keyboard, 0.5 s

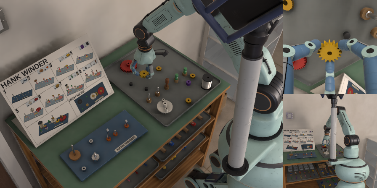R 18 1087 1055, 1 100 0, -45 0 -89, 39, tips 0 -26 146, 21 12 146, -27 16 146. Base. Camera 1162, 0 76 65, 100 0 0

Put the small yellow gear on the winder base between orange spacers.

> a55 r14 s131 e2 x16 thumb 0 3 -1 index -3 -2 -2 middle 4 -3 -1
